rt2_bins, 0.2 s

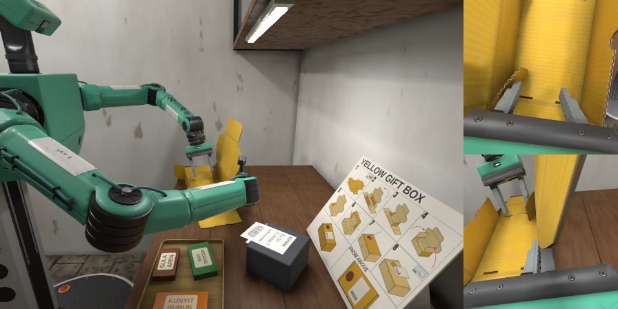R 663 -102 877, -1 94 -34, 100 2 3, 2. L 593 78 866, 14 -34 -93, -99 0 -15, 64. Base. Camera 454 -936 1277, 24 92 -31, 97 -25 0

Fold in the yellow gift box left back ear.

0 128 128 128 128 128 128 255 138 120 126 135 119 130 106 128 128 128
